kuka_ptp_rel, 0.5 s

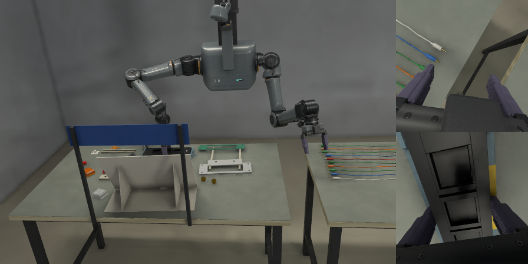R joints 75 75 -106 120 -65 -17 41, 321 -372 28, -1 1 -100, -100 0 1, 90. L joints 19 6 21 105 -6 -99 4, 553 435 150, 39 15 -91, 34 -94 0, 94. Torso joints 428. Base. Camera 2129 103 958, -90 -14 -40, -12 99 -7

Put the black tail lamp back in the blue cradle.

R: PTP_REL {A1 -0.42, A2 -0.13, A3 -0.15, A4 -0.23, A5 0.60, A6 -0.36, A7 -0.18}
R: GRIP(94.0)
